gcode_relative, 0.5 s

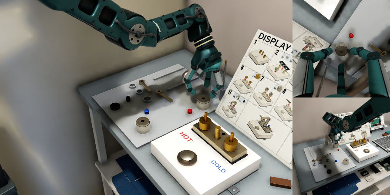R 582 -64 72, 0 0 -100, 6 100 0, 54, tips 0 -36 152, 31 18 152, -30 18 153. Base. Camera -131 -602 693, 52 61 -59, 74 -67 -4

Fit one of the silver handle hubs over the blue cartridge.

G91 G1 X0.0 Y0.2 Z-13.7 A0.0 B0.0 C0.0 S54.8
